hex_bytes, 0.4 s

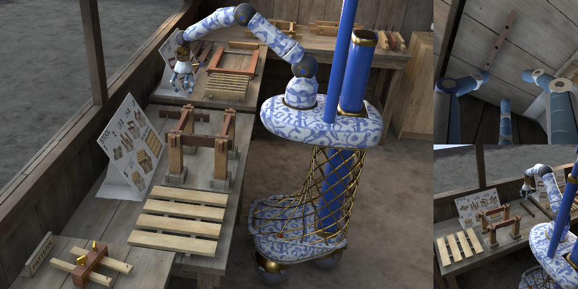R -138 879 1942, 1 100 0, -16 0 -99, 58, tips 0 -37 147, 32 18 147, -32 18 146. Base. Camera 1816, 1 53 85, 100 -3 0

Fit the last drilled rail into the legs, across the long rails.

773671C0C800800800983800800800800800800800800800800800800
